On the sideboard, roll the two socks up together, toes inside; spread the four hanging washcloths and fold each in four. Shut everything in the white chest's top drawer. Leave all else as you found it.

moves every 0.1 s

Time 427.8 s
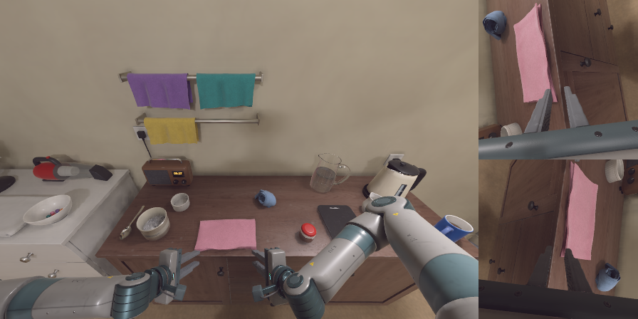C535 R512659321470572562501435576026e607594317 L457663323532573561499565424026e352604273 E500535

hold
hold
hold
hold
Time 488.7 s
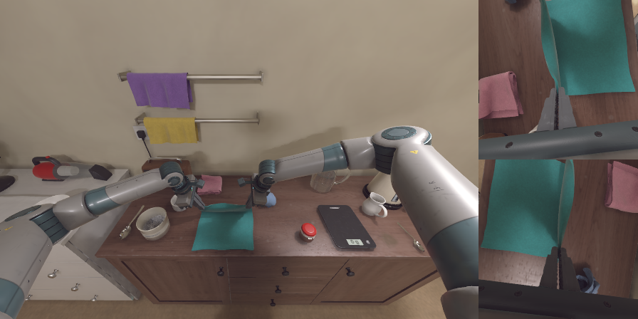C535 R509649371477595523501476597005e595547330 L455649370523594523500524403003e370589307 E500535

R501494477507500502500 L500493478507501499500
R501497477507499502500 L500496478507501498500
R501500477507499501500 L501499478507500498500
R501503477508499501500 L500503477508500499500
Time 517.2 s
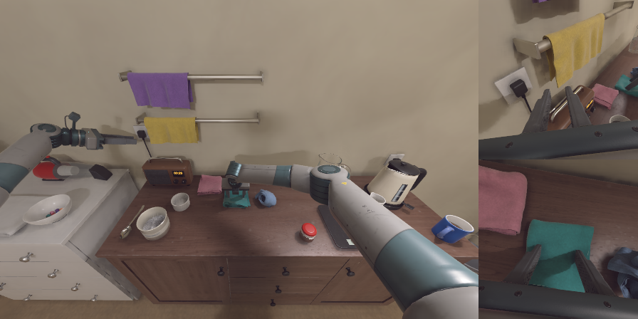C535 R495665404501593538600500499069e564579334 L374588421563542566572500431030e352569295 E500535

R502500531502500500500
R502501531502500500500
R502500531502500500500
R502500531502500500500
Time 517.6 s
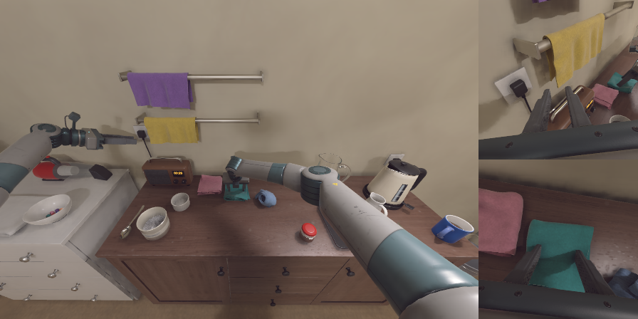C535 R495665415501592539600500499069e557580334 L374588421563542566572500431030e352569294 E500535

R502501531502500500500
R502501528502500500500
R502501521
R502500514
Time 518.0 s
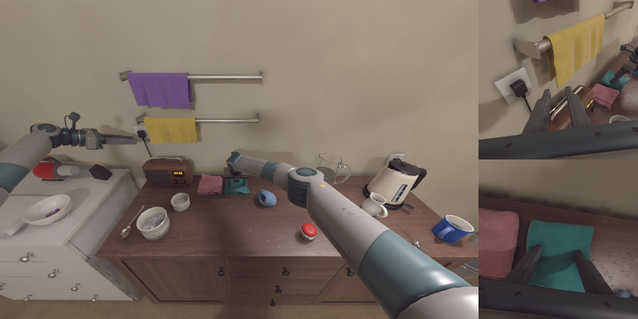C535 R495665424501592540600500499069e547581334 L374588421563542566572500431030e352569294 E500535

hold
hold
hold
R502501499501500500500
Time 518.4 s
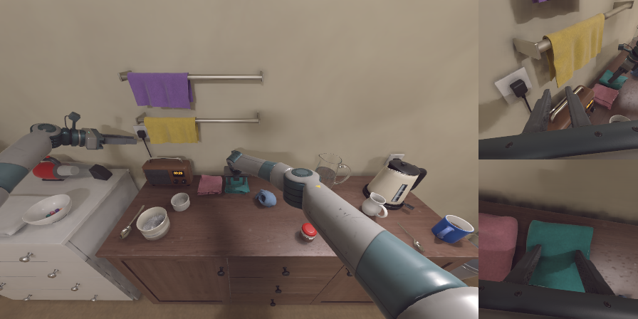C535 R496665427501592540600500499069e545581333 L374588421563542566572500431030e352569294 E500535

hold
hold
R502490496
R501481494
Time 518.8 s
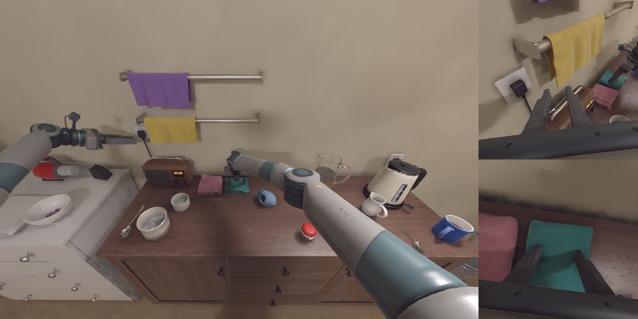C535 R496664427501591541600500499069e546581333 L374588421563542565572500431030e352569294 E500535

R499469491501499501500
R494462488503497501500
R489457487506494502500
R482457486509490504500e527482505
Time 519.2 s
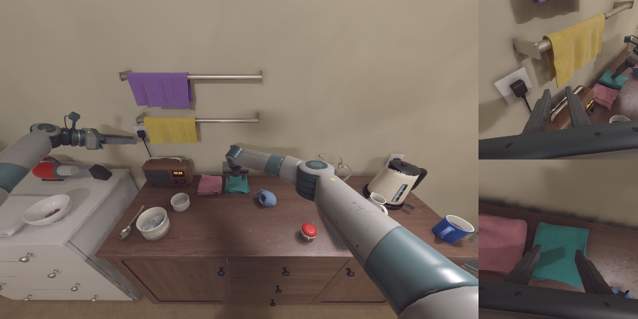C535 R493652424498590544600501502069e555575335 L374588421563542565572500431030e351569294 E500535

R478457486511488505500e528482503
R477457486511487505500e525482502
R477457486511487505500
R477457486511488505500
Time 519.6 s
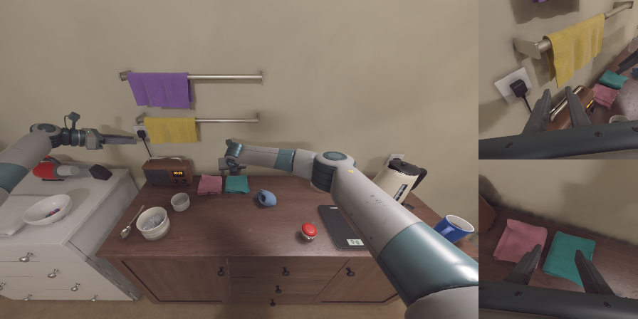C535 R485637419486582555598505518069e566568336 L374588421563542565572500431030e352569294 E500535

R476457487512488505500
R475456487512487505500
R475456491512487505500e510487500
R474455496512487505500
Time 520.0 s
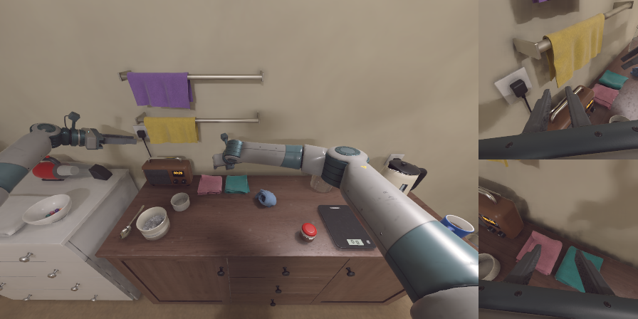C535 R476621415472572564594506534069e572563336 L374588421563542565572500431030e352569294 E500535

R473456501513486506500
R473456504513486506500
R473455506513486506500
R472455506513486506500e497489501
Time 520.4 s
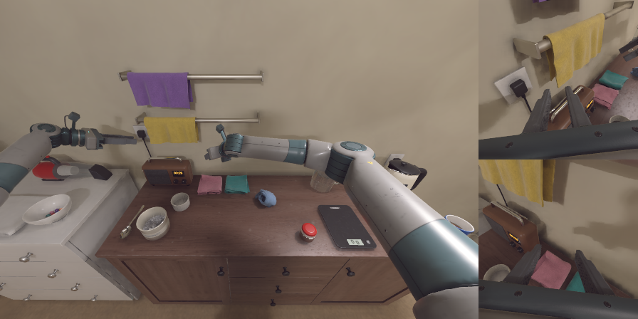C535 R466605417457559568586505550069e573560336 L374588421563542565572500431030e352569294 E500535

R472456506513486505500e495489501
R473457505513487505500e494490501
R478463504511489505500
R485473503508492504500
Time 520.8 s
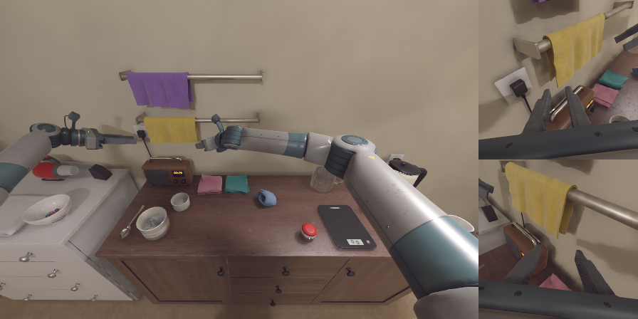C535 R456590419442546568577501564069e572555337 L374587421563542565572500431030e352569294 E500535

R492484501505495502500
hold
hold
hold
hold
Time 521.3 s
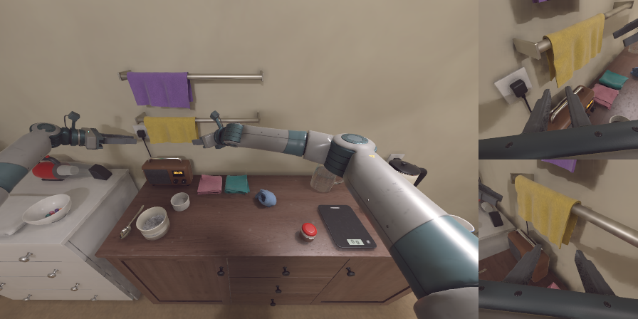C535 R453586420439542567574499568069e571555337 L374587421563542565572500431030e352569294 E500535

hold
R500500500500500501495 L504500500
R499501501 L507501502
R497503503500500500495 L511503506
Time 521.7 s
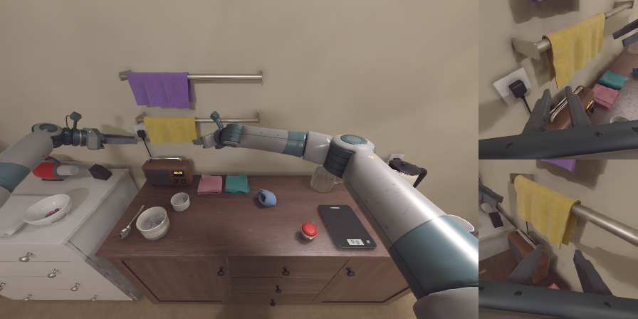C535 R453587421439541567574500568059e571555337 L375588422563542565572500431030e352569295 E500535

R495504505 L514504508
R494505506499500500495 L515505509
R494505507 L515505509
R494506507500501500495 L515505509
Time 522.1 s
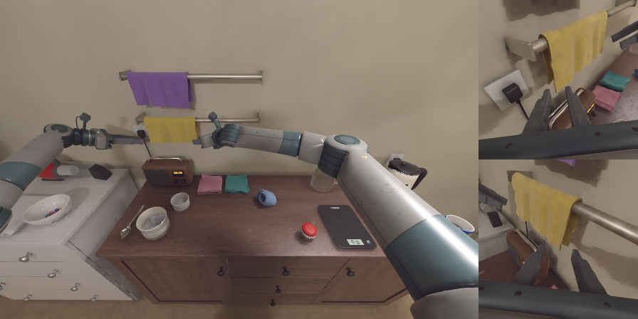C535 R450589423439542567574501567049e567556337 L380590426563542565572500431030e354571297 E500535

R492506508 L514505510
R491506509500500500495 L514506511
R490506511 L513506511
R490506511500500500495 L513506511
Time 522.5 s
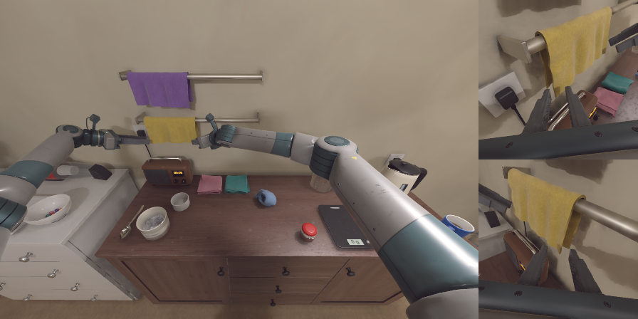C535 R447592428439542567574501568039e562557337 L384593430563542565572500431030e358572301 E500535

R490506511 L513506510
R490506510500500500495 L512507510
R490506510 L513506510
R492505508500500501496 L511505508
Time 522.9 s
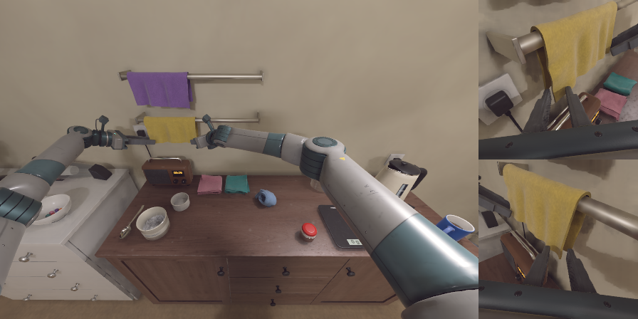C535 R442595432439543566574501568030e554557337 L388596434563542565572500431030e362573306 E500535

R495503506 L509503506
R498501502501501500500
hold
hold
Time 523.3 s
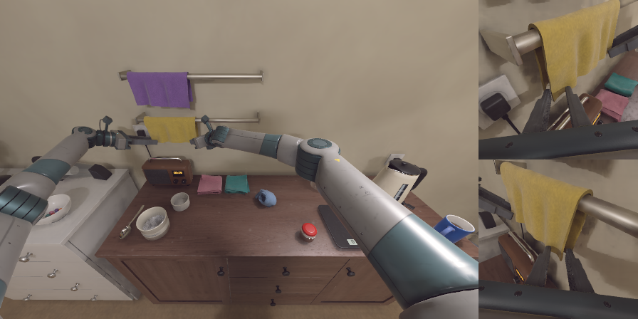C535 R441595433439542567574500567030e551558337 L390597436563542565572500431030e364573307 E500535

hold
hold
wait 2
R501499497 L503497498
R501500497
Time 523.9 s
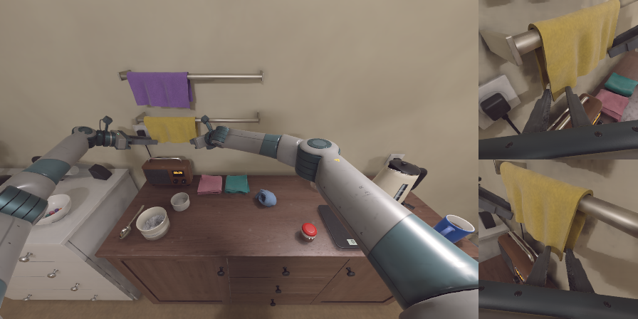C535 R441595433439542567574500567030e551558337 L390597436563542565572500431030e364573307 E500535

hold
hold
hold
hold
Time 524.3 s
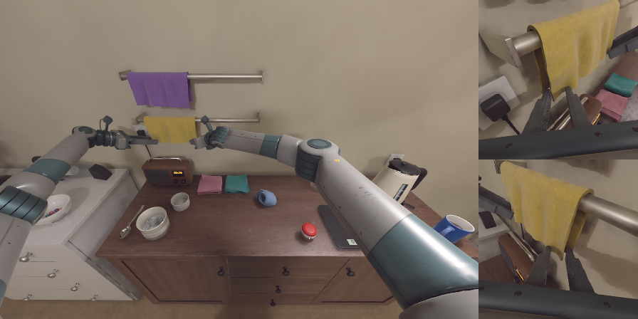C535 R441596433439542567574500567030e551559337 L390597436563542565572500431030e364573307 E500535

hold
hold
hold
hold
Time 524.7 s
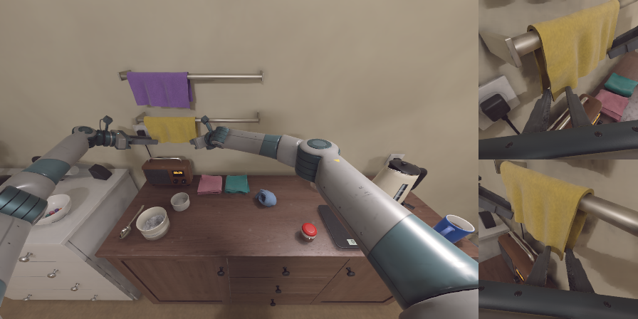C535 R441596433439542567574500567030e551559337 L390597436563542565572500431030e364573307 E500535

hold
hold
hold
R502498497500500500495 L502498498500499500495
hold
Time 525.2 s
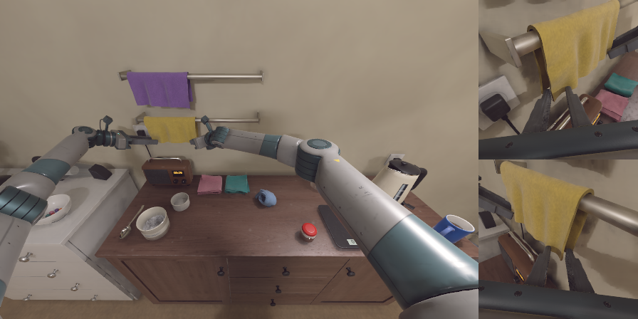C535 R441596433439542567574500567025e551559337 L390597436563542566572500431025e364573307 E500535

R502498498500500500495 L502498498500500500495
R501499498
R501499498500500500495 L501498498500500500495
hold
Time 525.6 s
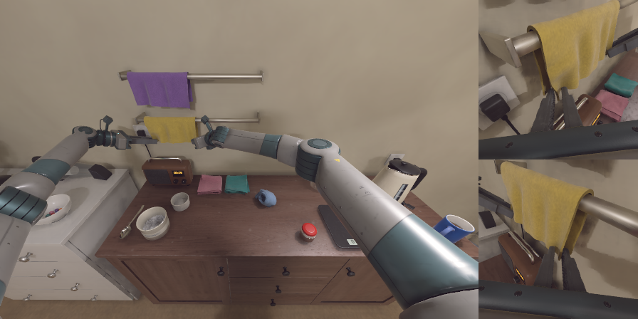C535 R441596433439542567574500567015e551559337 L390596436563542566572500431015e364573307 E500535

R501499498500500500495 L501499498500500501495
hold
R501499498500500500497 L502498498500500500497
hold
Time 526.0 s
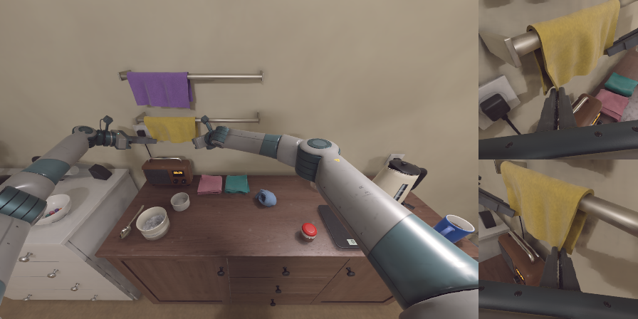C535 R441596433439542567574500567005e551558337 L390597436563542566572500431004e364573307 E500535

R501499498500500501497 L501498498500500500497
hold
R502499498
L502498499
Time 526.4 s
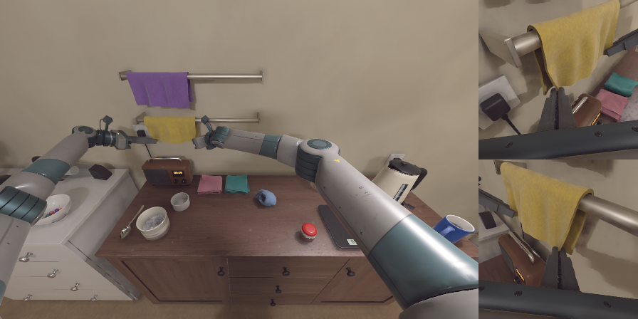C535 R441596433439542567574501567003e551559337 L390597436563542566572500431003e364573307 E500535

hold
R501499497500500500505 L502498498500500500505
hold
hold
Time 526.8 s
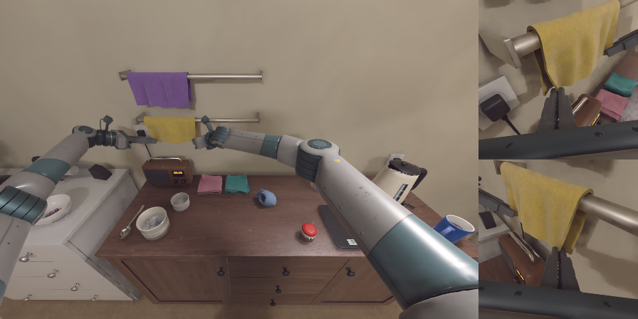C535 R441596433439542567574501567003e551559337 L390596436563542565572500431003e364573307 E500535

hold
hold
hold
hold
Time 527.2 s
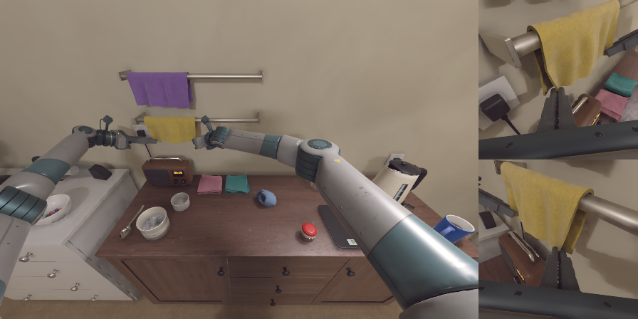C535 R441596433439542567574501567003e551559337 L390596436563542565572500431003e364573307 E500535

R502495493499500500500 L501494493499500500500
R502490488497499500500e501487501 L501489487497500500500e493490495
R502484481495499499500e505480501 L501483480495500500500e488487490
R502479476494499499500 L501478475494500500500
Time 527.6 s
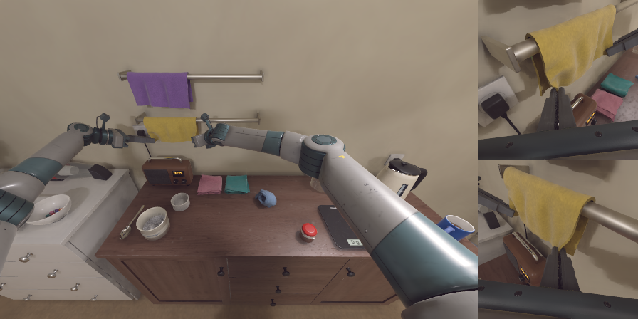C535 R441593429439545565574503567003e553556337 L390593431562545564573497431003e360571304 E500535

R501478473493500499500 L501476472493500500500
R501477474493500500500 L501476471493500500500
R501478475492500500500 L502476472493501500500
R501477475492499500500e504479499 L502475473493501500500
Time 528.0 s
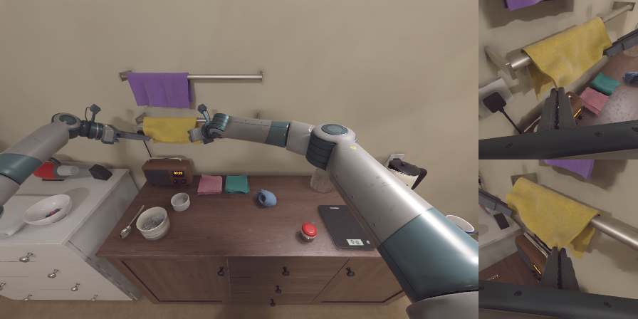C535 R441585421439551561574509567003e557548338 L390585422562550560573492432003e353566297 E500535

R501475475493499500500e503478499 L502473474493500500500
R502472477494500500500e503477498 L502471476494500500500
R503470479495500500500e502478498 L502470478494500500500
R503470480495500500500e502478497 L502469480495500500500
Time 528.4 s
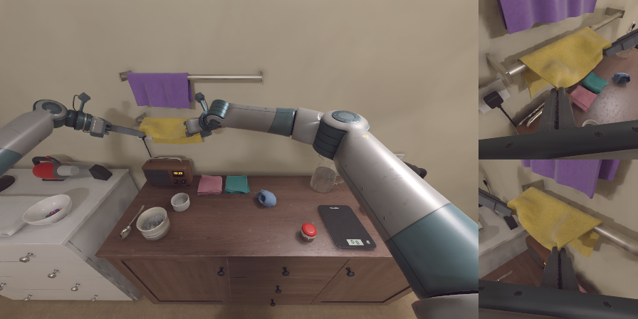C535 R442575413439555557574514566003e560540337 L390575414562555556573486433003e350560293 E500535

R502469481495500500500 L502468481495500500500
R502469481496500500500 L502469482495500500500
R502469481496500500500 L502468481496500500500
R503468481496500500500 L502468481496500500500
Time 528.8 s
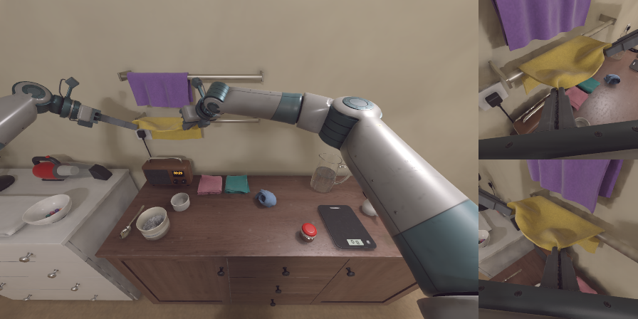C535 R442564407439558554574517565003e561531335 L390564407562558553573483434003e348555291 E500535

R503468481495500500500e499491498 L502468481496500500500e499483499
R503468481495501500500e498479495 L503468481495500500500
R503469482495501500500 L503468482495500500500
R503468482496501500500 L503468482495500500500
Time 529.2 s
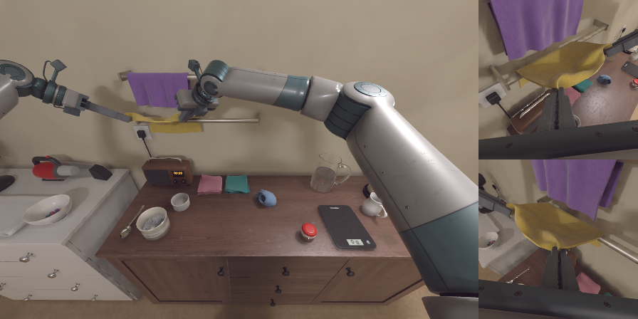C535 R442553401440561551575521563003e562524334 L390553401561561550573479435003e347549290 E500535

R503468482496500500500 L503468482496499500500
R504468483496500500500 L505467483496499500500
R506468485496500499500 L506467484496499500500
R507467486496501499500 L507467486496500501500
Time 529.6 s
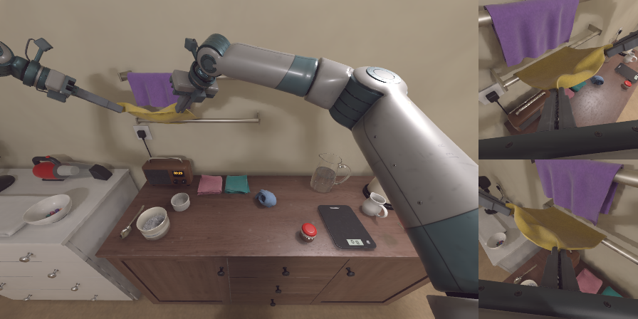C535 R444542395440564548575523562003e562517332 L391542396561564548574476437003e348543290 E500535

R508467486496501500500 L508467487496499501500
R508466486496501500500e497480492 L508467487497499501500
R508467487497501500500 L508466487497499500500
R508466487497501500500 L508466487497499500500e508479506
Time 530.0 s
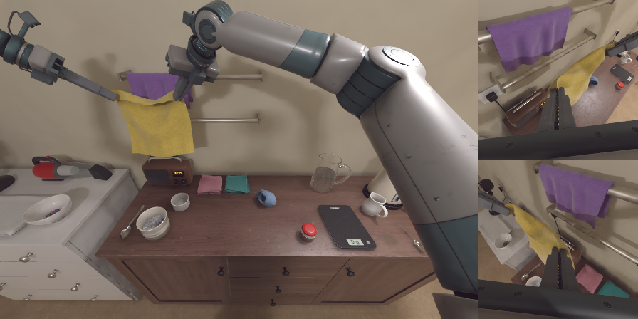C535 R446530391441566546576526560003e562510329 L394530391560566546575474439003e350537292 E500535

R510468487496501500500 L510467487496499500500
R514472488496502499500 L514471488495499501500
R522484492495501499500 L522484491495499501500
R529497496495501500500 L529498496495500500500
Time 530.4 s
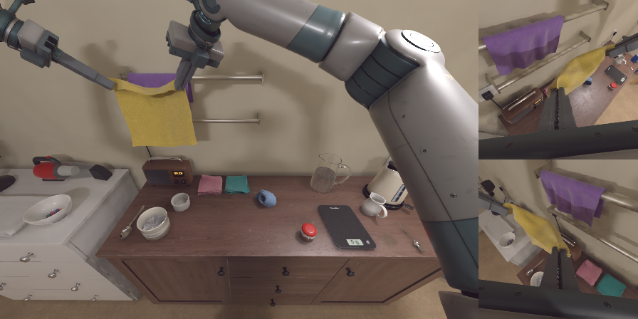C535 R451522387442569544577528557003e563504326 L399522388558569542576471442003e353530294 E500535

R533509500495500500500 L532509499496500500500
R533515501496500500500 L534514502496500500500
R532517501496500500500 L533515501496500500500
R532515501496500500500 L532515501496500499500
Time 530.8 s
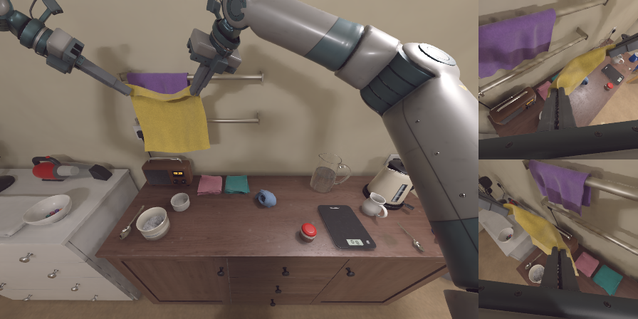C535 R463527388442571540577532555003e573509327 L410527389558571539576468444003e355531297 E500535

R532516501496500500500e524513501 L531515500496500499500e507503509
R531516501496500500500 L531517501496500500500
R530518502496500500500 L531518501497500500500
R529520502496500500500 L529520503497500500500
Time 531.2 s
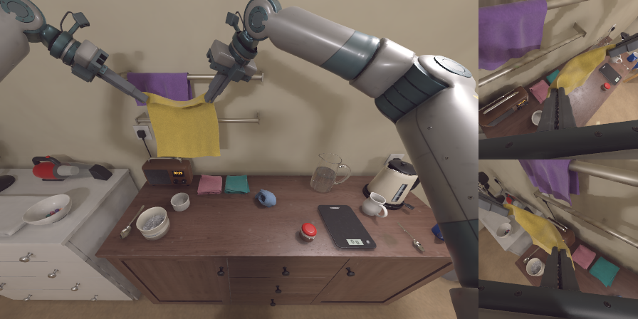C535 R473533389442573537577534554003e582513327 L421534390558573535576466445003e356532300 E500535

R527523503497500500500 L527522503497500500500
R525525503497500500500 L524524504497500500500
R523526504497500500500 L523526503
R523526504 L522526504498500499500
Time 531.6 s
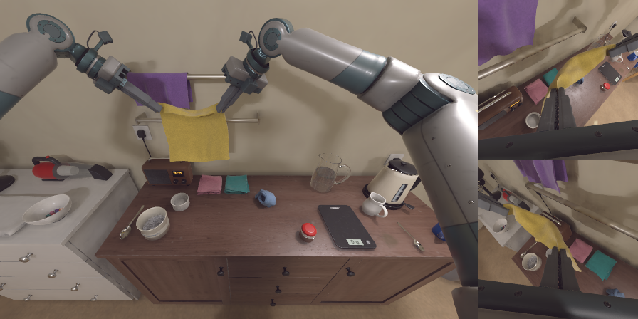C535 R482543391442574534577536552003e590520327 L429543391558574533576464446003e358536303 E500535

R522527503498500500500e515518501 L522526503498500499500
R522527504498500500500e516516499 L522526504498500500500
R522527504497500500500 L523527503498500500500
R522526504 L523526504498500500500
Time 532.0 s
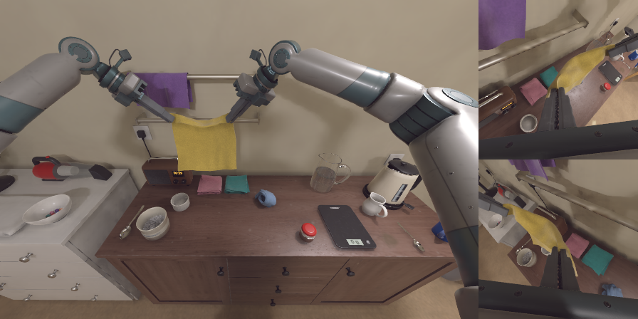C535 R489553392442575532577538551003e597526326 L437553393559575531576462447003e360540306 E500535

R522526504498500500500 L522527504498500500500e509509511
R523527504498500500500 L522526504498500500500e509507510
R522527504497500500500 L521527504498500500500e509509510
R522527503 L522526504498500500500
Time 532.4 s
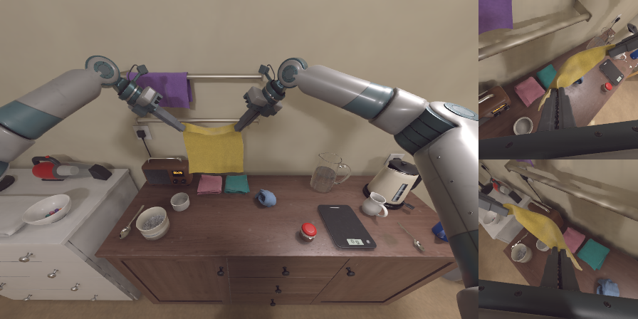C535 R497563394442576530577539550003e602532325 L445563395558576529576461448003e362543308 E500535

R522527504498500500500 L522526504498500500500
R522527504498500500500 L522526504498500500500
R522527504498500500500 L521527504498500500500
R521526504498500500500 L521526503498500500500
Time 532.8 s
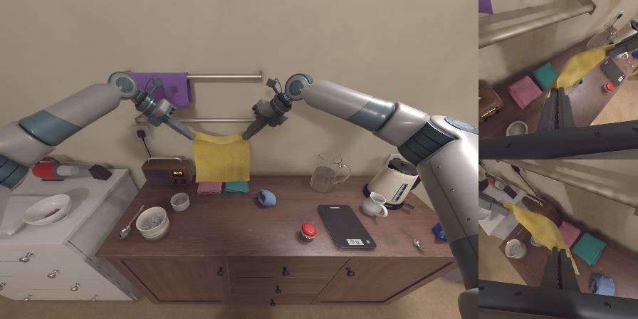C535 R505573396442577528577540550003e607539324 L452573397558577526576460449003e366547312 E500535

R518521503498500500500 L517522502
R513515502 L513515502
R507508500 L508508500499500500500
hold
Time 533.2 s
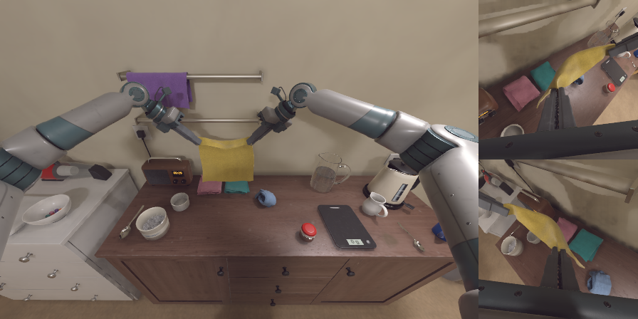C535 R509579397442577526577541549003e610544323 L457579398558577525576459450003e368550314 E500535

hold
hold
hold
hold
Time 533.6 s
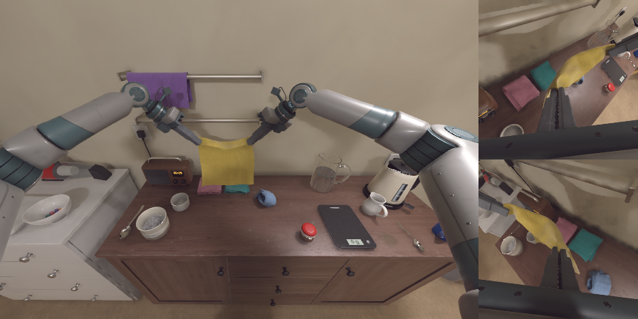C535 R509579397442577526577541549003e610544323 L457579398558577525576459450003e369550315 E500535

hold
R500498499 L499499499
hold
hold
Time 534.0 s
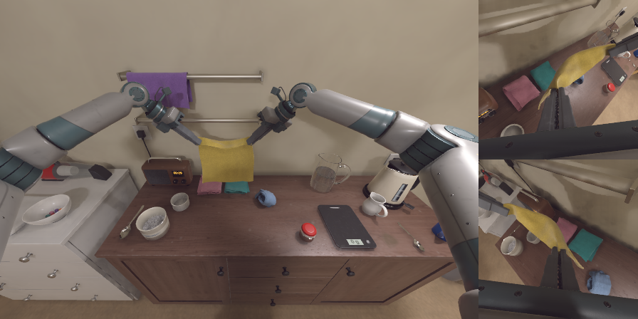C535 R509579397442577526577541549003e610544323 L456579398558577525576459450003e368551315 E500535

R500499499
hold
hold
hold
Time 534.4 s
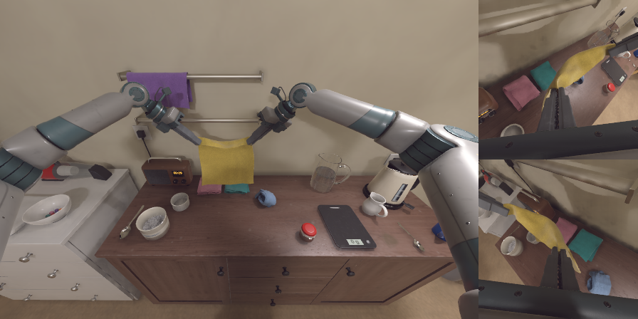C535 R509579397442577526577541549003e610544323 L456579398558577525576459450003e368551315 E500535

hold
hold
hold
hold
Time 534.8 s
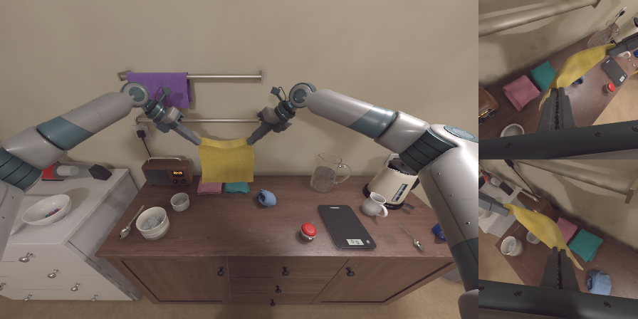C535 R509579397442577526577541549003e610544323 L456579398558577525576459450003e368551315 E500535

R501500499 L501499499
R500504499 L500504500
R500511500e496504503 L500511500
R499519501499501500500 L499519501499499500500
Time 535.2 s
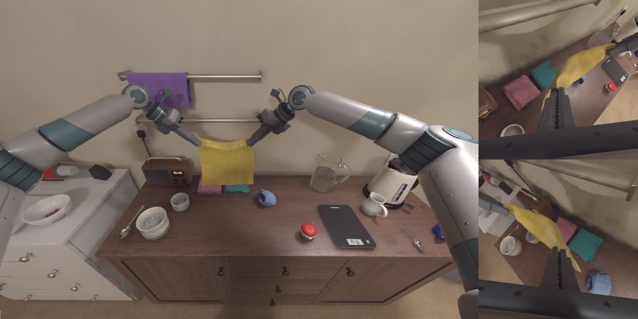C535 R509581398442577526577541549003e610544323 L456581398558577525576459450003e368551315 E500535

R499524502 L499524501
R499527502498500501500 L499527502499500499500e502511502
R499528502 L499528502499500499500e501512500
R499528501499500500500 L498527502
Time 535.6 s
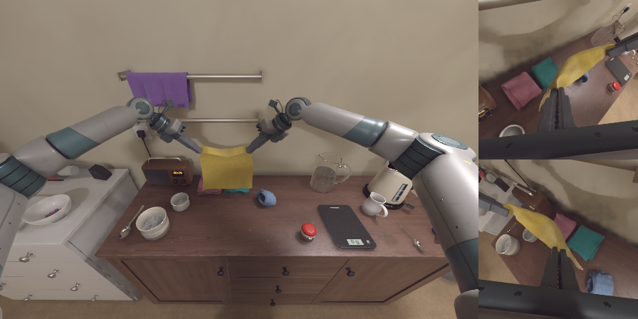C535 R508592399442577525577543548003e609549324 L456592399559577524576457451003e368556314 E500535

R499528501499501500500 L499528501499499500500
R499529500499501500500 L499528500
R499529500 L499528500498500500500
R499528498498500500500 L500528498
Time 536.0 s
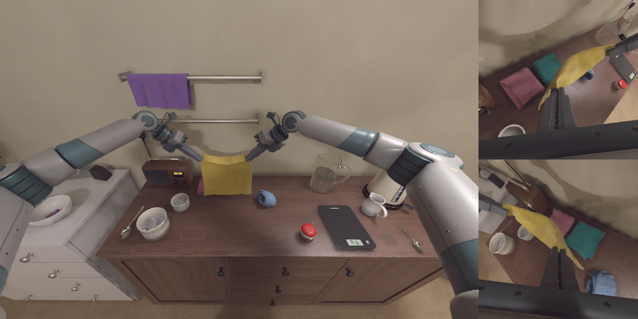C535 R508603399442578524577543547003e609555324 L455603400559578523576457452003e368562314 E500535

R500528495 L500527496498500500500
R500528493498500500500 L500528493498500500500
R501528491498500500500 L500527491498500500500
R501526489498500500500e500514499 L501526488498500500500
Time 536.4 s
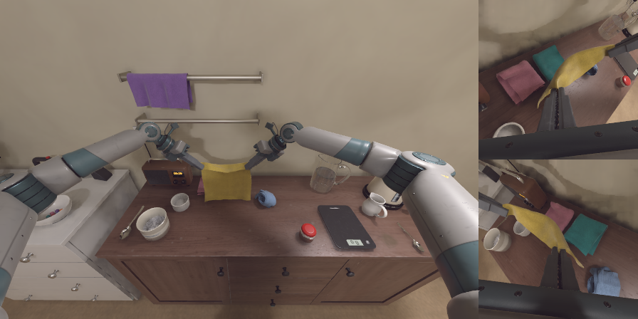C535 R507614397442579522577544546003e609561324 L455613398559578521576455453003e368567313 E500535

R501525485497500500500e503511498 L501524485498500500500e498509497
R501522481497500500500 L501523482497500500500
R501521479497500500500 L501521479497500500500
R502520478497500500500 L501520478497500500500
